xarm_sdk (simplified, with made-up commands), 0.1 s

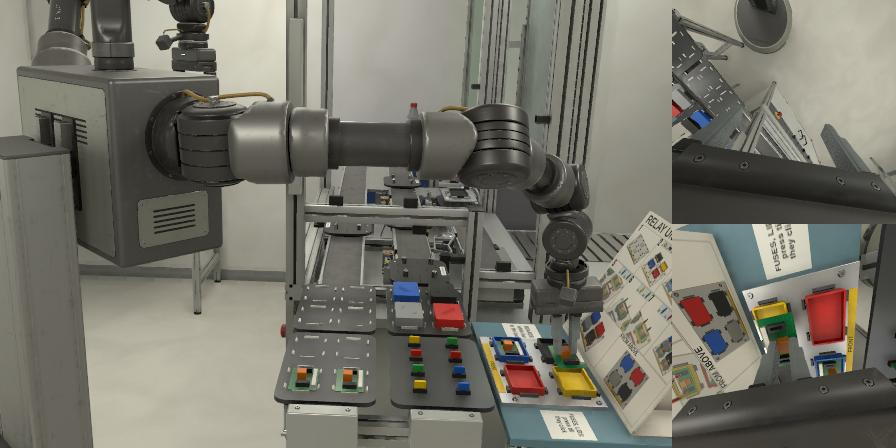R 601 -526 77, 12 -3 -99, -70 71 -10, 15. L 375 292 438, 0 0 -100, 0 100 0, 110. Base. Camera -469 -1084 598, 66 71 -26, 74 -68 2
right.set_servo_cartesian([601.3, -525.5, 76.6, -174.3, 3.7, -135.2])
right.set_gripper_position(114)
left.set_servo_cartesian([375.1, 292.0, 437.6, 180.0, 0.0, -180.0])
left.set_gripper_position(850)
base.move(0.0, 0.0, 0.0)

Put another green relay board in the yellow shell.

right.set_servo_cartesian([609.8, -538.0, 59.3, -173.9, 3.6, -135.3])
right.set_gripper_position(0)
left.set_servo_cartesian([375.2, 292.3, 437.2, 180.0, 0.0, -180.0])
